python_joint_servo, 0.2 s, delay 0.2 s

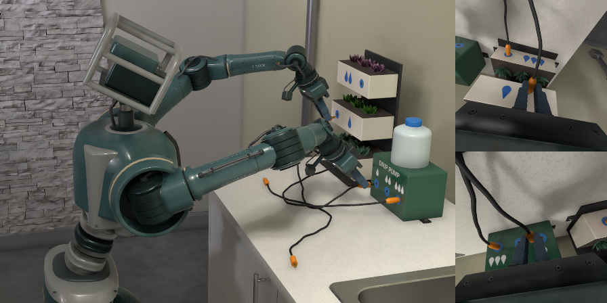R joints 110 6 -114 68 -103 57 -111, 668 -6 68, 67 2 -74, -3 100 1, 13. L joints 121 31 -111 60 -78 72 -152, 667 262 180, 50 0 -87, -2 100 -1, 13. Torso joints 306. Base. Camera -196 -1672 791, 26 91 -33, 96 -27 2
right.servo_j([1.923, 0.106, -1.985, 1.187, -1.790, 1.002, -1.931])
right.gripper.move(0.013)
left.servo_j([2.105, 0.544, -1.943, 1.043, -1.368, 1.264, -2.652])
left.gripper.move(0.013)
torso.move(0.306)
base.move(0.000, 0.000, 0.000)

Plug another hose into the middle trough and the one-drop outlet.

right.servo_j([1.880, 0.029, -1.981, 1.076, -1.785, 0.994, -1.957])
right.gripper.move(0.000)
left.servo_j([2.055, 0.493, -1.917, 0.812, -1.313, 1.353, -2.833])
left.gripper.move(0.000)
